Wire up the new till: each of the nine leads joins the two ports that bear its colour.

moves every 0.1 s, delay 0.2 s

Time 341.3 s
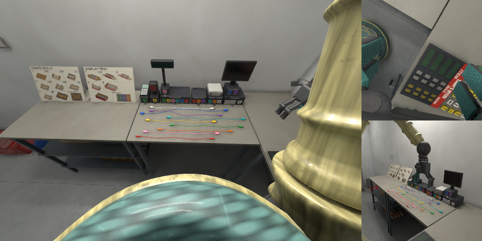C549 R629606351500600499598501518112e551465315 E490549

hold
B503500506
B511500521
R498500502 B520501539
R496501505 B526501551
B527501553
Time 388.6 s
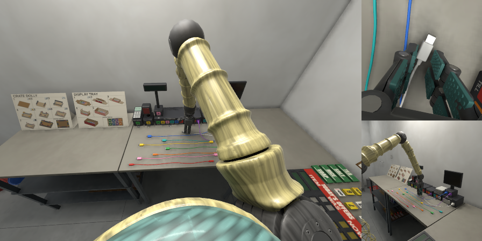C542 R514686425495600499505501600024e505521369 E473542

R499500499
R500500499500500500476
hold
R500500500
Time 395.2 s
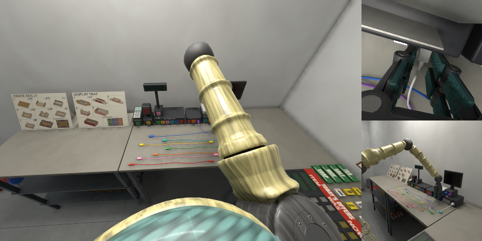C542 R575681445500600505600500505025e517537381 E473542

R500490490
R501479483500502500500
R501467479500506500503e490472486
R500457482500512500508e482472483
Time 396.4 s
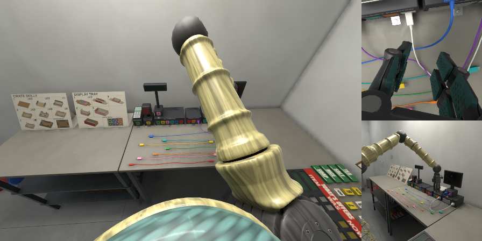C542 R582652432502600504591500459042e508519370 E473542

R548508466500530500500e521509511
R546515468500530500504e523514513
R542523471499529500500e524521516
R532531477499527499500
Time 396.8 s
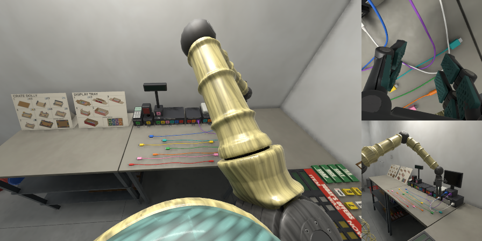C542 R601654418503600503566500425056e516521373 E473542

R518538486500525499500
R506535494500519499500e508530513
R502526498500513500500e501524509
R500515500500508500500e500515505
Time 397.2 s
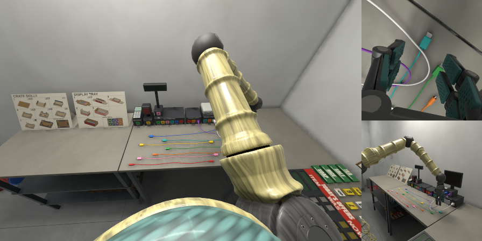C542 R615668409505600501529499404061e525532380 E473542

R499506499500504500500
hold
hold
hold
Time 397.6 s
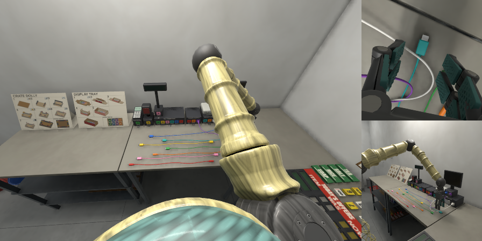C542 R616676408505600500515499401061e526539383 E473542

hold
hold
R499499500
hold
hold
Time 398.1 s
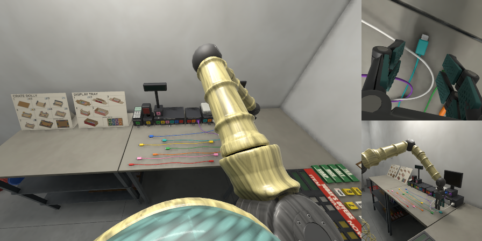C542 R616676408505600500515499401061e526539383 E473542

hold
R506501501500500500466
R514503503
R520508503500501500500
R522512503
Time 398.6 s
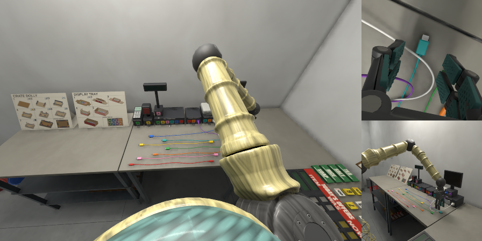C542 R617676409505600500515499401061e527539383 E473542

R517517502500501499500e516517507
R511520502e510518506
R505518501501501500500e509516505
R500513500e504510503
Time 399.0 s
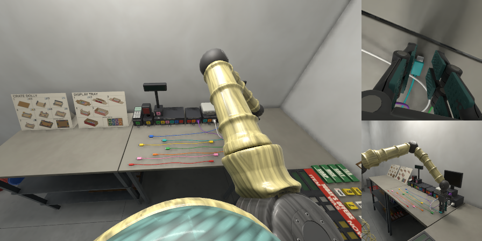C542 R625681410505600499514499401027e534545386 E473542

R492506498e497502500
R485502497
R480500497
R479500497
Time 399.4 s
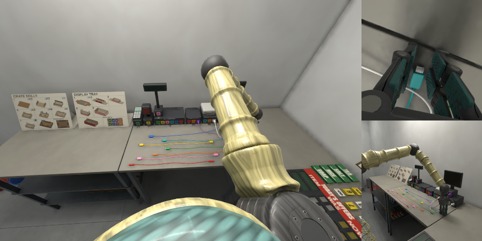C542 R625688410505600500513499401027e536549387 E473542

R481500497
R484501498
R490501498
R496501498
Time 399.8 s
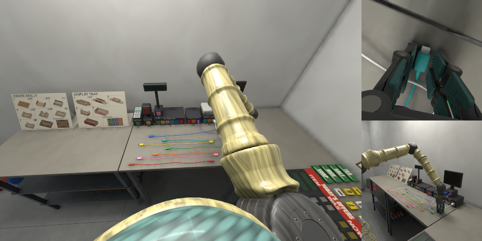C542 R617688409505600500513500401027e530546386 E473542

hold
R500501500500500500474
hold
hold
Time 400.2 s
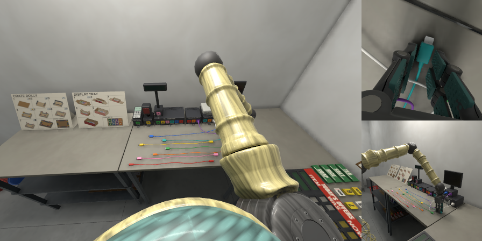C542 R615688409505600500513499401026e529546386 E473542

hold
hold
hold
R500491500e496498499
R500481500500498500500e492490496
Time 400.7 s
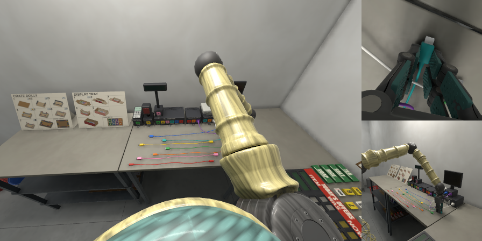C542 R615688409505600500513499401017e529546386 E473542

R499468499500494500500e492479493
R500459498500490500500e493471490
R501459493500489500500
R503468486499489500500
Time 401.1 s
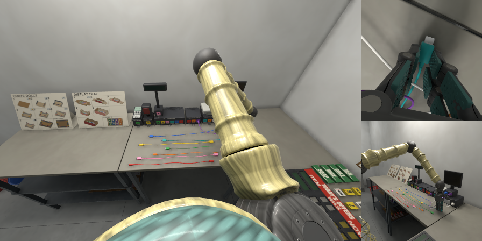C542 R615678409505600501520500402017e526537382 E473542

R506484472499488500500e508476492
R509499458500487500500e519479494
R510509449500486500500e531480495
R511512446500485500500e537482495
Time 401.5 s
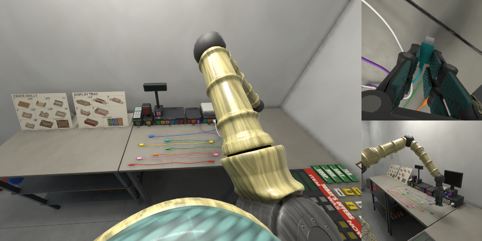C542 R616667402505600501535499406017e527528379 E473542

R509512450500486500500
R504511457499487500500
R494506472499489499500
R484500489499491499500e494494497
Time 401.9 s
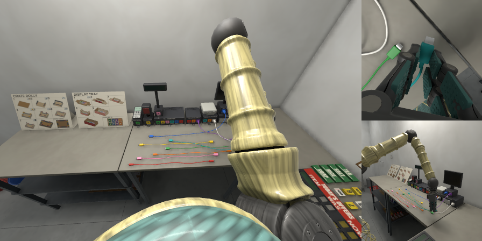C542 R620671380504600503554500416017e543519377 E473542

R473493509499490500500e474495497
R466489525500488500500e464494495
R462487535500486500500e458494493
R461486539500485500500e457495492
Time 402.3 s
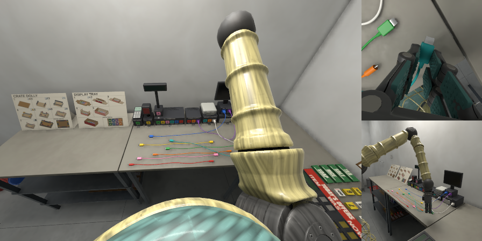C542 R614672374504600503567499426017e543516375 E473542

R460486540500484500500e458496490
R459485541500484501500e460498490
R458485540500484501500e462498489
R459486539501484500500e466498489
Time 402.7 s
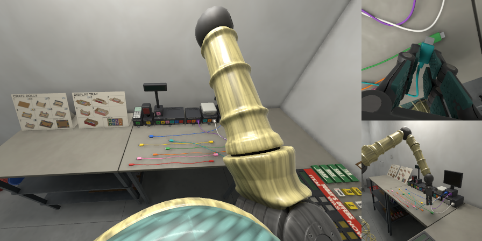C542 R598667391504600503582499443017e524514371 E473542

R459488539501485500500e469501490
R459493540500485501500e473505493
R460505539500484501500e479513499
R462517538501484500500e485519505
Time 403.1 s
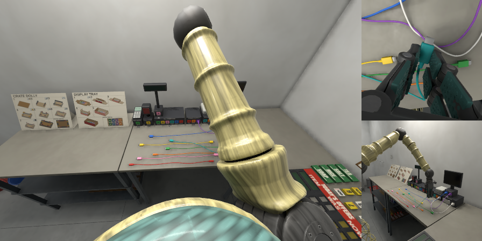C542 R577660411502600504594499467017e504515366 E473542

R464524536501485500500e490522508
R467526533501485501500e494524510
R476527528501487501500
R486527522501489500500
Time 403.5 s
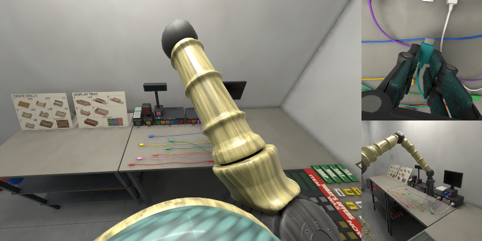C542 R561668427501600503600499490017e498525369 E473542

R495523516501494500500
R499517511501497500500
R501508505
R501502500
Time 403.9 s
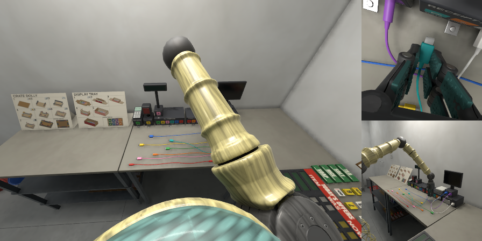C542 R555678435500600504600499504017e499532372 E473542

hold
hold
hold
hold
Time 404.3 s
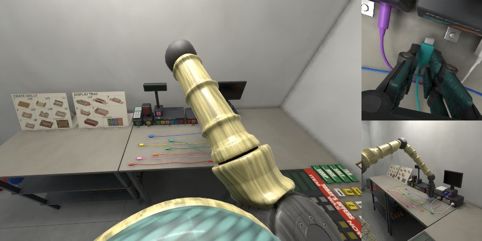C542 R555680437500600505600499505017e500534374 E473542

hold
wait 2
R500500504
R500500508
R499499510
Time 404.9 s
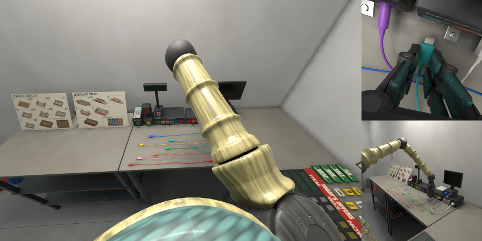C542 R555681437500600505600499505017e500534374 E473542

R499499509
R500499507e499506502
R500499506e499504501
R499500506e500504501
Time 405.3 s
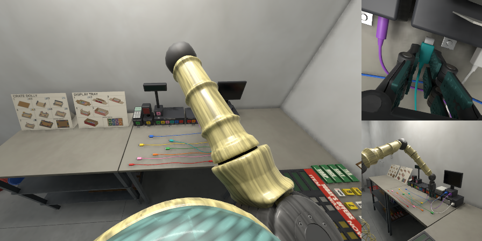C542 R555681441500600504600499505017e500536375 E473542

R499500506e501504502
R499500508e501504502
R499500511e501504502
R499500514e501504502
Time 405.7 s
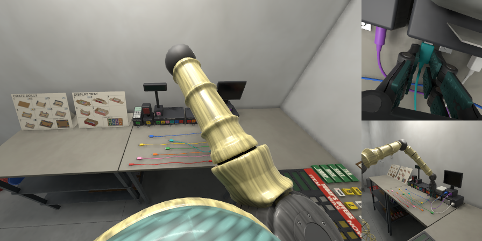C542 R555680443500600503600500504017e500539376 E473542

R499500516e502503502
Re502501501
R498500515
R498500509
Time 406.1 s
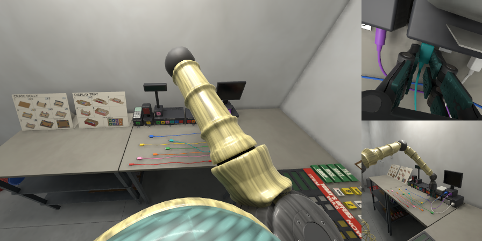C542 R555680444500600501600500504018e499540377 E473542

R499500505
R499500504
R499499504
R499499504
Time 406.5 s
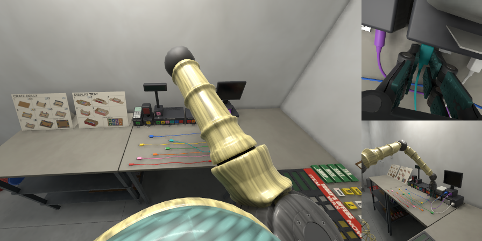C542 R555681443501600503600499504017e499539376 E473542

hold
R498499503
R499499499
R499499494
R499499489
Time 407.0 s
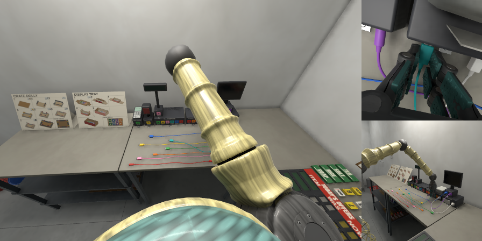C542 R555681443501600504600499504017e500538375 E473542

R500499488
R500499493
Re498502500
hold
